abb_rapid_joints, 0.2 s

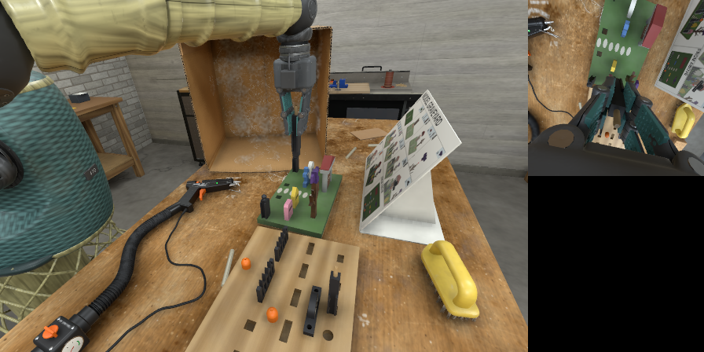R joints 121 31 70 87 -64 -89 -11, 797 -101 270, 0 0 -100, 89 -45 0, 15. Torso joints 588. Base. Camera 706 -678 479, 0 86 -51, 100 -5 -8
MoveAbsJ [121.2,30.6,70.0,87.5,-63.6,-88.8,-11.4], vmax, fine, tool0;
g_MoveTo 15.2;
Set_torso [588.2];
Set_base [0.0,0.0,0.0];

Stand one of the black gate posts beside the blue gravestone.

MoveAbsJ [121.2,26.8,70.8,86.6,-62.1,-88.3,-8.1], vmax, fine, tool0;
g_MoveTo 8.3;
